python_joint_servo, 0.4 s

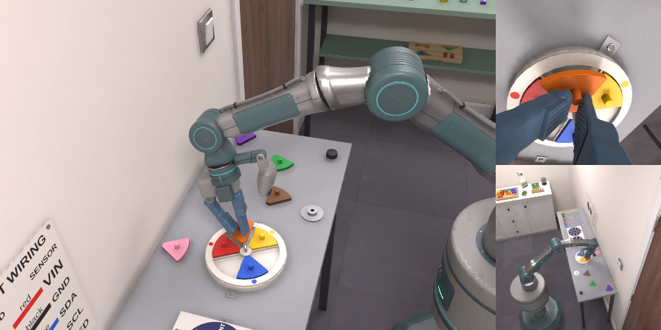R joints -2 48 68 13 79 -96, 651 74 56, -25 21 -94, -97 -9 24, 9. Torso joints 51. Camera 466 822 910, 16 -74 -65, -98 -18 -4
arm.servo_j([-0.030, 0.833, 1.190, 0.228, 1.377, -1.682])
arm.gripper.move(0.009)
torso.move(0.051)

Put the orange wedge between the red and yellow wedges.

arm.servo_j([-0.031, 0.855, 1.184, 0.234, 1.381, -1.692])
arm.gripper.move(0.000)
